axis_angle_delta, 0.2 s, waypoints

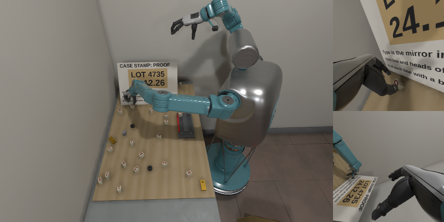R 444 66 523, 44 -12 -89, 76 58 30, 96, tips 15 -12 123, 21 106 124, 4 106 125. L 711 292 68, 0 1 -100, -100 -9 0, 21, tips 15 -21 125, 16 -72 126, 7 -44 74. Base. Camera -32 900 925, 41 -57 -72, -82 -57 -1

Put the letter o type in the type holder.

right position: 0.0 0.0 0.0
left position: 0.0 0.0 -0.1; rotation: -0.99 0.03 0.11 0.4; gripper: 2.2; thumb: 0.0 0.0 0.0; index: 0.0 0.0 0.0; middle: 0.0 0.0 -0.1
base: 0.0 0.0 0.0
